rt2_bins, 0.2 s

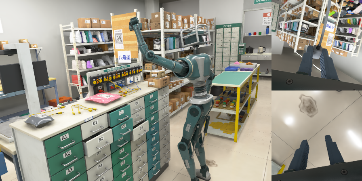R 93 -379 584, -1 -1 -100, 44 90 -1, 34. L 453 313 1602, 54 -78 -31, 82 57 -1, 16. Base. Camera -747 1786 1515, 63 -74 -24, -77 -64 -6

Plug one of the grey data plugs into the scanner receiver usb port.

0 128 128 128 128 128 128 177 128 128 128 128 128 128 254 128 128 128
